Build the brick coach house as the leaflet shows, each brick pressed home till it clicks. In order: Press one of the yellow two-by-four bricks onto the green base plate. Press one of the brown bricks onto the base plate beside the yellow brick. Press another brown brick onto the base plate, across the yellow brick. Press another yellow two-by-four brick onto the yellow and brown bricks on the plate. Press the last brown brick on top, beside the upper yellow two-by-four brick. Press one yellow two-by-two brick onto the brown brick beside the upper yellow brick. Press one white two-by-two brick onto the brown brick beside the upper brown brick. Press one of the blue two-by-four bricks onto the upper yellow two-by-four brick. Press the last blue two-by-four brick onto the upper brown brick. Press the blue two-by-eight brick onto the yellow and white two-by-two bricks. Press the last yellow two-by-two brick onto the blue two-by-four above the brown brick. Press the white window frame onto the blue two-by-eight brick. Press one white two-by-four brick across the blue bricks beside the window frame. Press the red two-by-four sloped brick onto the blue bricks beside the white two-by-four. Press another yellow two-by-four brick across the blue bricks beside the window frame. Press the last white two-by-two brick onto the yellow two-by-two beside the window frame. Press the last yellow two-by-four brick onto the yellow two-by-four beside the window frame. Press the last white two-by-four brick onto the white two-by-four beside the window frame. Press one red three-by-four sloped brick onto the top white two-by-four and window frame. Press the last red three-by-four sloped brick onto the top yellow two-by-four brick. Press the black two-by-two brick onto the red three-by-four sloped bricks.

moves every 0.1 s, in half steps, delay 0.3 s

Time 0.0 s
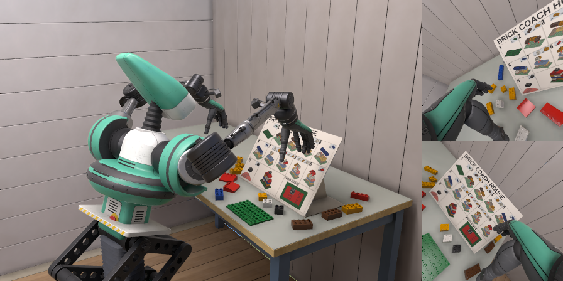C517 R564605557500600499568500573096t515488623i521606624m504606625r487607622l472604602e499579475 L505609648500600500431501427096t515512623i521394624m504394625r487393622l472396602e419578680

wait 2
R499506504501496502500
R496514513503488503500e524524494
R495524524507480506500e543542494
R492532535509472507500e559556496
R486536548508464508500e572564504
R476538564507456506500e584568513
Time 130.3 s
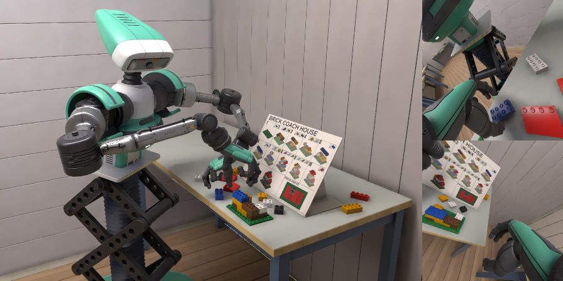C517 R519614521500600500598499521044t515517624i524577625m506577625r490540566l478539560e418577482 L506654603500600499600500501055t515489624i524418625m506418625r490460566l479460559e519588680

Lt500491500i500505500m500505500
L499502502t500496499m500503498
Lt502479494i498509497m499510495r500500498l500500498
Lt504466486i497517494m499517492r500500497
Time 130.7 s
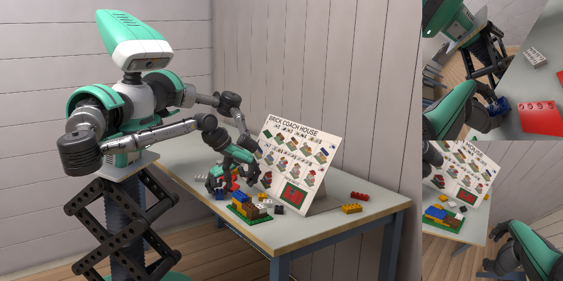C517 R519615521500600500598500521044t515517624i524577625m506577625r490540566l478539560e418577482 L506660603500600500600500500029t515477624i524433626m506433626r490460566l479460559e519590679

Lt505462483i497520492m499519491l501500497
Lt505461483i498522492m499521491r500500497
Li498522492r500500497l501499498
L498494499l500500498
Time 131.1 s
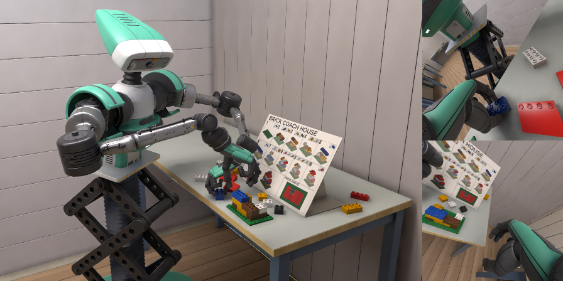C517 R519615521500600500598500521044t515517624i524577625m506577625r490540566l478539560e418577482 L506660603500600500600500500026t515474624i523434625m506434625r490460564l478460558e519590679

L500484500i497521493m500520492r500500497l500500498
L505468497t504464485i497519493m500518492l500500498
L514452494500496500500t504466486i497518494m500517493r500500497l500499498
L527436487500492500500t503468488i497517494m499516493l500499498
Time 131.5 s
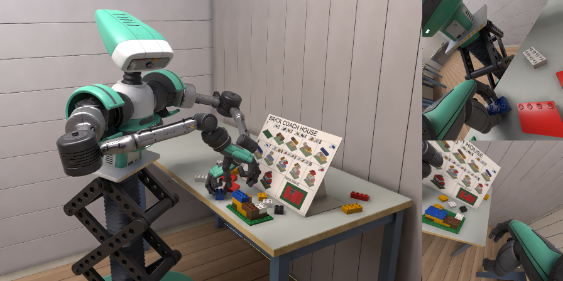C517 R519615521500600500598500521044t515517624i524577625m506577625r490540566l478539560e418577482 L506660603500600500600500500025t515475624i524435625m505434625r490460561l479460555e519590679

L541422480500486500500t503470489i497516495r499499498l500499498
L552414471500484500500t503471490i497515495m499515494e513466485
L561414461500482500500t503472490l500499499e516464471
L563426445500484500500m499514494r500499499e520472450
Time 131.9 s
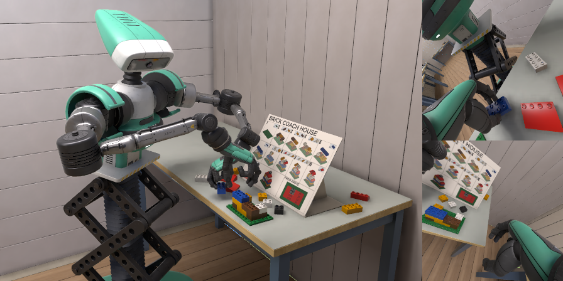C517 R519614521500600500598500521044t515517624i524577625m506577625r490540566l478539560e418577482 L508651602500600500600500503026t515475624i524435625m507434625r491460558l479459553e520588679

L561446424500488500500e522484423
L554474405500492500500r500498499e520492402
L545498394500492500500t503470489i498516495m499515494
L534516393501484498500
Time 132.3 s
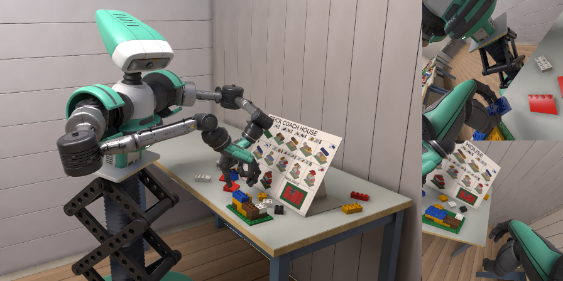C517 R519614521500600500598500521044t515517624i524577625m506577625r490540566l478539560e418577482 L520635595500600500599500514026t515475624i523434625m507434625r490459557l478458551e523581674

L524524401501472498500
L516526415499466498500
L508528434499466498500
L504526455499472498500
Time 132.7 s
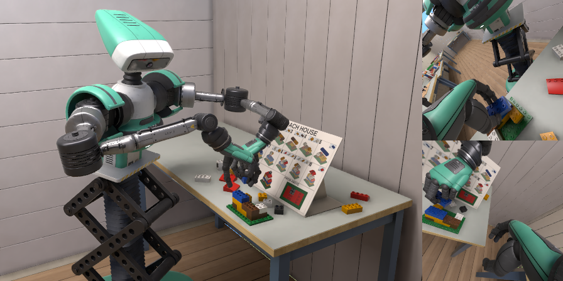C517 R519615521500600500598500521044t515517624i524577625m506577625r490540566l478539560e418577482 L529633575499600501598500521026t515475624i523434625m506434625r490457556l478458551e525581654

L501522473499482498500
L501514488e499500498
L499508496e501496498
hold
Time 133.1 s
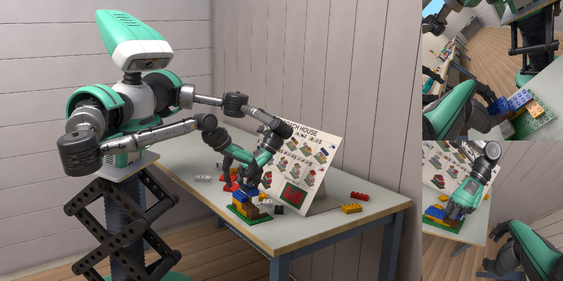C517 R519615521500600500598500521044t515517624i524577625m506577625r490540566l478539560e418577482 L531638561500600501591500542026t515475624i523434625m506434625r490457556l478458551e524584644

hold
hold
hold
L500510500502502501500
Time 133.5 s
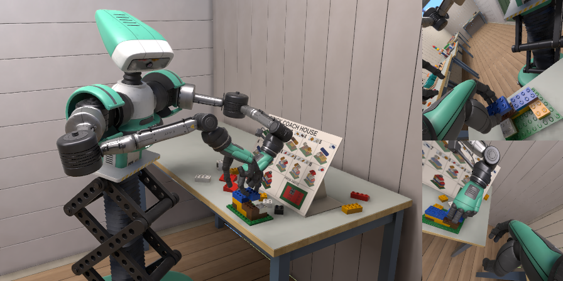C517 R519615521500600500598500521044t515517624i524577625m506577625r490540566l478539560e418577482 L531640559501600500589499545026t515475624i523434625m506434625r490457556l478458551e524584643

L498522499502502499500
L498528499502502499500
L499526502t502470489
L499524504
L497522503
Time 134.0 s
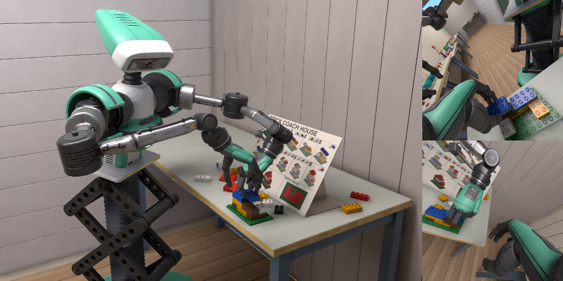C517 R519614521500600500598500521044t515517624i524577625m506577625r490540566l478539560e418577482 L531642559501600501590499544026t515475624i523434625m506434625r490457556l478458551e524585643

L497516503
L499510502
L500506500
L500506500
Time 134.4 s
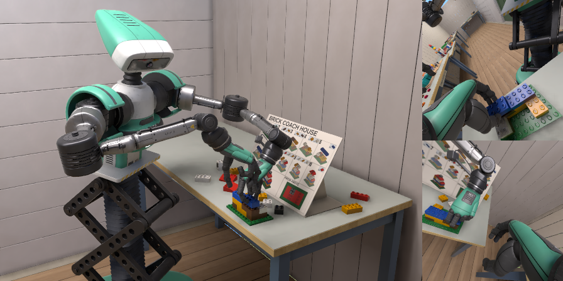C517 R519615521500600500598500521044t515517624i524577625m506577625r490540566l478539560e418577482 L531647559501600501590498544026t515475624i523434625m506434625r490457556l478458551e523587642

hold
hold
hold
hold
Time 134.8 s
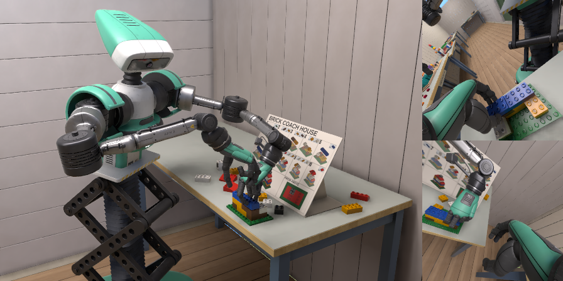C517 R519614521500600500598499521044t515517624i524577625m506577625r490540566l478539560e418577482 L531648559501600501590498544026t515475624i523434625m506434625r490457556l478458551e523588642

hold
L500506500
L500510500
L499514502
L499518502
L500522500t501469489i499517494
L502524501t501468488m500515494
L501522502m500515494
L501522502t502467487
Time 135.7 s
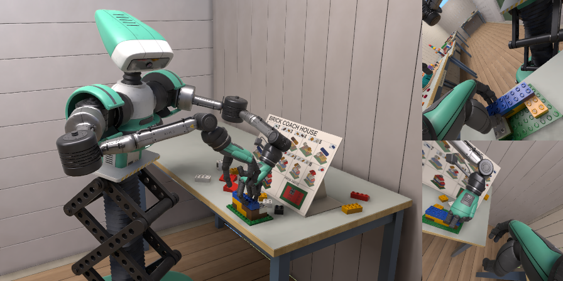C517 R519614521501600500598499521044t515517624i524577625m506577625r490540566l478539560e418577482 L531648559502600501590498544026t515475624i523434625m506434625r490457556l478458551e523588642

Lt502466487i497517494
Lt504465487m499517493
Lt504463486i497518494m499518493
L501516502t503471491i498514496m499514495
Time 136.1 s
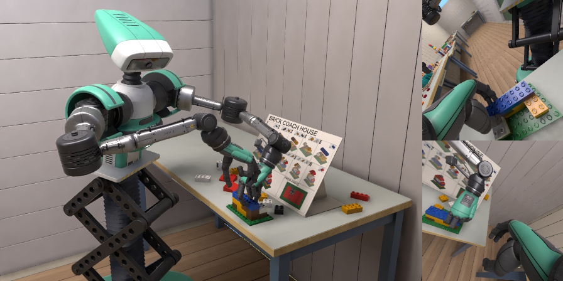C517 R519614521501600500598499521044t515517624i524577625m506577625r490540566l478539560e418577482 L531650559501600501590498544026t515475624i524435625m506435624r490457556l478458551e523589642

L501508502t501490498i500505499m500505499
L501502502t500501500i500499500m501500500
L502500501t500501500i500499500m501499500
Lt500501500i500498500m500498500
L500496500t500501500i500498500m500498500
L499490502t500504500i500494500m500494500r500501501l500501501
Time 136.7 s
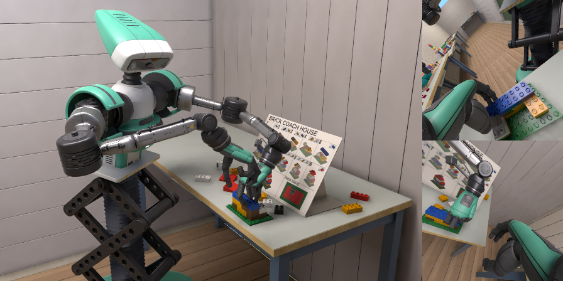C517 R519615521500600500598500521044t515517624i524577625m506577625r490540566l478539560e418577482 L531650559501600501590498544028t515477624i524434625m506434625r490457556l478458551e523589642

L500466500t500510500i500489500m500488500r500501502l500500503e505478504
L499442504t500513500i500484500m500484500r500502506l500501504
L498430529500504500500t500516500i500482500m500482500r500501504l501503504
L497434563502508501500t501516500i500482500m500482500r500503504l501502505
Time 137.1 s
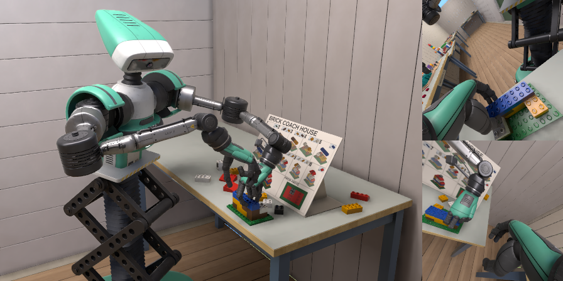C517 R519614521500600500598500521044t515517624i524577625m506577625r490540566l478539560e418577482 L531649560501600501590498544033t515479624i524431625m506431625r490457556l478458551e523589642

L498448597502510501500t501517500i500482500m500482500r500502503
L496462615499512502500t501516498i500487499m500484500r500501503e502480604
L495476627499512502500t500510498m500489500l500500502e491486612
L495478629501514502500i500495499e484486610
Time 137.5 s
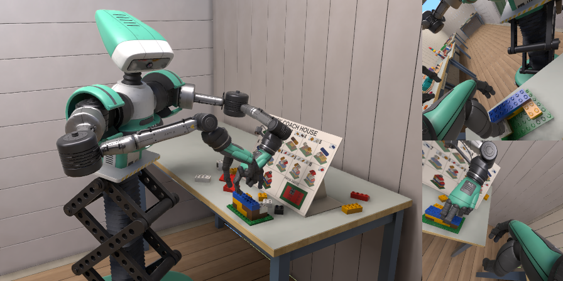C517 R519615521500600500598499521044t515517624i524577625m506577625r490540566l478539560e418577482 L531637565502600502591498541072t515496625i524410626m506410625r490460561l478461556e525583649

L495480629502514501500r500499501e474488605
L493482629501514502500r500499501e470486600
L493480629501512502500r500499501
L493482629501508502500r500500501
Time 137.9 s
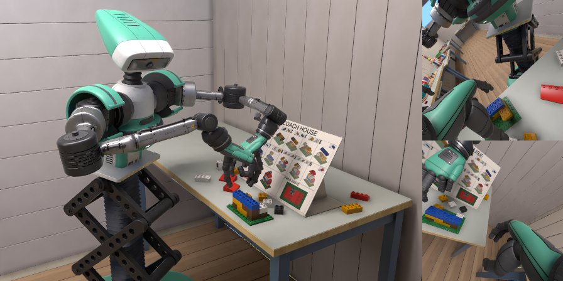C517 R519614521501600500598499521044t515517624i524577625m506577625r490540566l478539560e418577482 L530631589502600501594498534096t515512623i524396625m506394625r490461564l478461559e524580670

L491482628r500500501
L486482629
L482480628501496502500
L481478628499490502500
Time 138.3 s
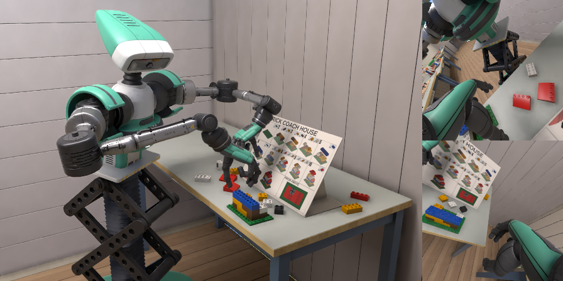C517 R519615521500600500598500521044t515517624i524577625m506577625r490540566l478539560e418578482 L529627614502600501596498527096t515512623i524394624m506394625r490460565l478461560e516577690

L475478626499478502500
L471480623502470501500
L484492622502468501500
L506508620501472502500
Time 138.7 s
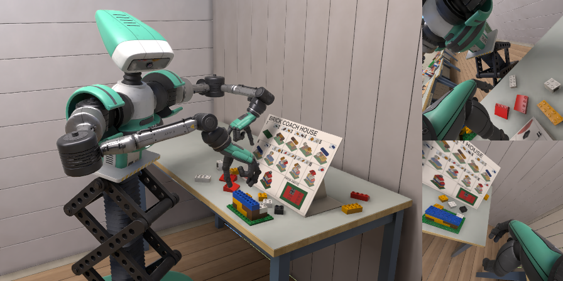C517 R519614521500600500598500521044t515517624i524577625m506577625r490540566l478539560e418577482 L527623639501600501596499529096t515512623i524394624m506394625r490460566l478461560e502575709

L537528610499484502500
L562544597499496502500
L580556583500508500500
L588562571502516501500
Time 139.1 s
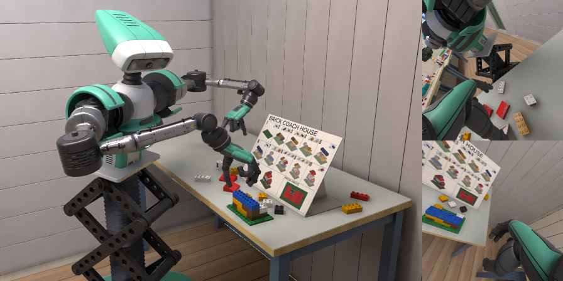C517 R519614521501600500598499521044t515517624i524577625m506577625r490540566l478539560e418577482 L524621664501600501588499548096t515512623i524394624m506394625r490460566l478461560e482571722

L592564563502520499500
L591566559502522499500
L587568554501522498500e573524446
L578568547501520498500e573524440
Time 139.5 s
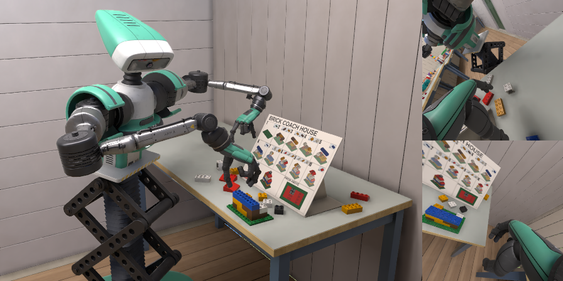C517 R519615521500600500598500521044t515517624i524577625m506577625r490540566l478539560e418577482 L538631681499600500589501546096t515512623i524394624m506393625r490460566l478461560e486573720

L564560537502516499500
L547554526502512499500
L527540514
L515528506
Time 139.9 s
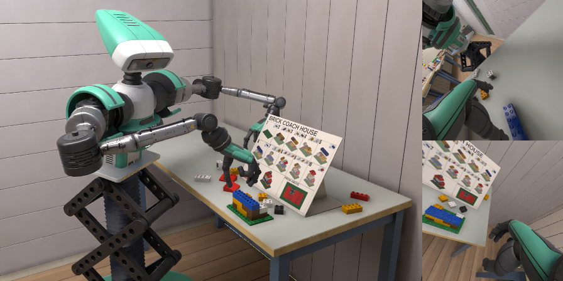C517 R519614521501600500598499521044t515517624i524577625m506577625r490540566l478539560e418577482 L555644692499600499594501533096t515512623i524394624m506393625r490460566l478461560e501578709

hold
L502504499
hold
hold
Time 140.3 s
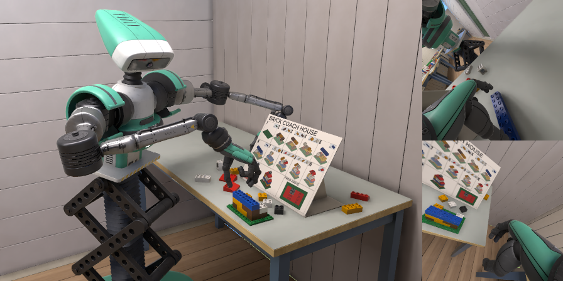C517 R519615521500600500598500521044t515517624i524577625m506577625r490540566l478539560e418577482 L561653696499600500596501529096t515512623i524394624m506393625r490460566l478461560e508582701

L500500500
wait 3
Lt500501500i499499500
Lt500506498i499493497m500496498r500500504l501500501
Lt500514493i498486492m499488493r498493526l501501512
Lt500519488i498480487m498481488r496461547l497483538
Lt502518486i498482485m498481486r496427539l492442541
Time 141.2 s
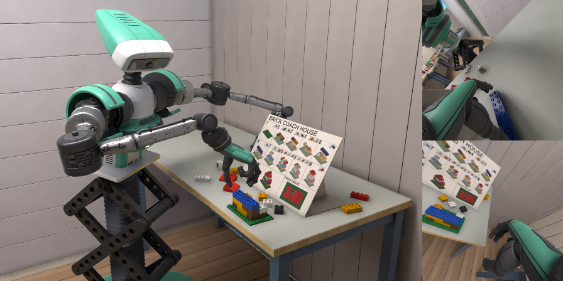C517 R519615521500600500598500521044t515517624i524577625m506577625r490540566l478539560e418577482 L562654696500600501596500528096t515513623i524393624m506393625r490460566l478461560e508582701

Li499487488r500424515l488419514
Lt501505494m499494494r499445492l491433488
Lt497501498l498470483
Lt498500499r500489494l502491491
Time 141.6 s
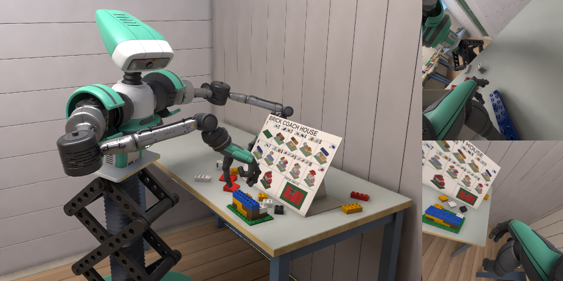C517 R519615521500600500598500521044t515517624i524577625m506577625r490540566l478539560e418577482 L562654696500600501596500528096t516535608i521373611m505372611r487396615l471410606e508582701

L500508500500502500500l502495494
L504524499l501496496
L504538499502502501500
L504542501l500499499
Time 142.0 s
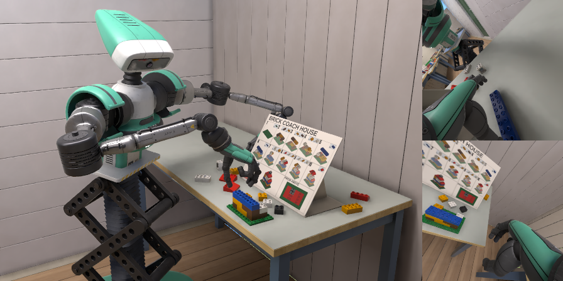C517 R519615521500600500598500521044t515517624i524577625m506577625r490540566l478539560e418577482 L562654696500600501596500528096t515536606i521370607m504370608r488370605l469378587e508582701

L502536501
L500524500
L500512500
hold
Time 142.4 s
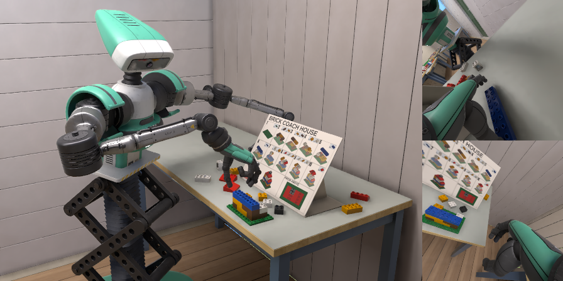C517 R519615521500600500598500521044t515517624i524577625m506577625r490540566l478539560e418577482 L563661696499600501596500527096t515536606i521370607m504370608r488369605l469375584e510585698

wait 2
L498498499t500496505i500506505m500505504r500505505l501504505
Lt500489509i500512509m500511509r500511509l502509510
Lt500489509i500513510m500512510r500513510l502510511
L500498500t500491507i500512509m500512509r500513509l502511510
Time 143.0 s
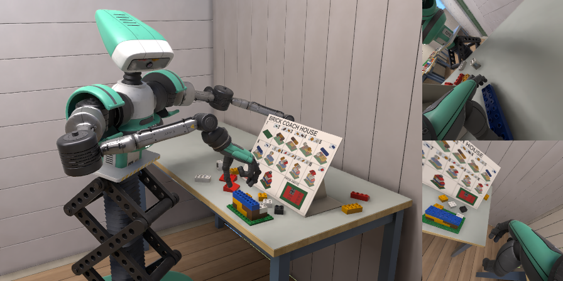C517 R519615521500600500598500521044t515517624i524577625m506577625r490540566l478539560e418577482 L563663696500600501596500527096t515536606i521370607m504370608r488369605l469375583e511587696

Lt501498503i500509506m500509506l501506505
L500500500t500501498i500501500m500499498r500502501l500502502
hold
Lt499493502i500505502m500502500r500502502l500503502
